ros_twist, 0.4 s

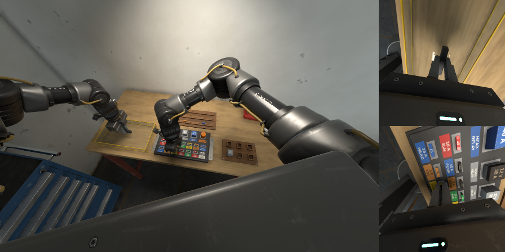R 415 -7 13, 0 1 -100, 92 -39 0, 4. L 583 249 35, 0 0 -100, 92 -39 0, 13. Base. Head -14 56. Camera 120 -17 652, 54 -14 -83, -24 -97 0

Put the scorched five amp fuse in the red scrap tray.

right_twist: {linear: {x: 0.000, y: 0.000, z: 0.000}, angular: {x: 0.00, y: 0.00, z: 0.00}}
right_gripper: {position: 0.017}
left_twist: {linear: {x: 0.000, y: 0.000, z: 0.000}, angular: {x: 0.00, y: 0.00, z: 0.00}}
left_gripper: {position: 0.000}
cmd_vel: {linear: {x: 0.000, y: 0.000}, angular: {z: 0.000}}
head: {pan: 0.00, tilt: 0.00}
